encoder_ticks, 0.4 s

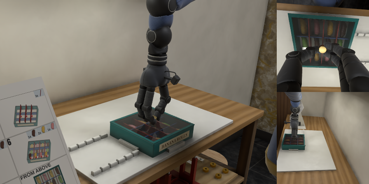R joints 102 27 -116 120 -66 0 91, 615 -62 85, -1 2 -100, 1 100 2, 12, tips 0 -22 176, 15 13 178, -15 12 177. Torso joints 664. Base. Camera -30 718 533, 63 -69 -34, -72 -69 5
3210,2353,730,3409,1295,2049,3081,12,0,-22,176,15,13,178,-15,12,177,664,0,0,2048

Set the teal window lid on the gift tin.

3209,2353,730,3409,1295,2048,3081,20,0,-27,176,15,18,178,-15,17,177,664,0,0,2048
